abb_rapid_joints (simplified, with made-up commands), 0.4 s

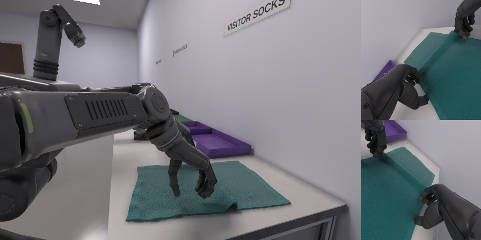R joints 131 81 -117 128 -112 65 -130, 456 -330 869, -1 0 -100, 100 2 -1, 40, tips 15 19 124, 21 74 125, 4 74 125, -13 75 121, -28 77 109. L joints 108 5 -92 98 61 -78 77, 488 -120 876, 0 1 -100, -94 34 1, 40, tips 15 -19 124, 21 -74 125, 4 -74 125, -12 -75 122, -28 -77 109. Torso joints 169. Base. Camera 321 -695 1109, 28 94 -18, 96 -28 4
T_ROB_R: MoveAbsJ [130.8,81.4,-116.6,127.7,-112.1,64.8,-129.7], v10, fine, tool0;
T_ROB_R: g_MoveTo 40.2;
T_ROB_R: Set_thumb [14.7,19.2,124.4];
T_ROB_R: Set_index [21.1,74.4,125.2];
T_ROB_R: Set_middle [3.9,74.3,124.9];
T_ROB_R: Set_ring [-12.8,75.3,121.3];
T_ROB_R: Set_little [-28.0,76.8,108.9];
T_ROB_L: MoveAbsJ [107.9,5.3,-91.6,98.2,61.3,-78.5,77.4], v10, fine, tool0;
T_ROB_L: g_MoveTo 40.2;
T_ROB_L: Set_thumb [15.3,-19.1,124.1];
T_ROB_L: Set_index [21.1,-74.2,125.3];
T_ROB_L: Set_middle [4.0,-74.2,125.3];
T_ROB_L: Set_ring [-12.1,-74.7,121.9];
T_ROB_L: Set_little [-27.5,-77.2,109.5];
Set_torso [169.4];
Set_base [0.0,0.0,0.0];

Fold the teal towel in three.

T_ROB_R: MoveAbsJ [126.5,78.4,-118.2,127.1,-120.0,65.0,-117.8], v80, fine, tool0;
T_ROB_R: g_MoveTo 40.6;
T_ROB_R: Set_thumb [14.8,19.2,124.4];
T_ROB_R: Set_index [21.1,75.2,125.5];
T_ROB_R: Set_little [-27.9,76.9,108.9];
T_ROB_L: MoveAbsJ [104.6,2.5,-94.1,95.8,56.9,-78.6,82.0], v100, fine, tool0;
T_ROB_L: g_MoveTo 40.3;
T_ROB_L: Set_thumb [15.4,-19.0,124.0];
T_ROB_L: Set_index [21.1,-74.6,125.2];
T_ROB_L: Set_middle [3.9,-74.6,125.6];
T_ROB_L: Set_ring [-12.1,-74.5,121.9];
T_ROB_L: Set_little [-27.5,-77.1,109.5];
Set_base [-0.1,0.0,0.0];
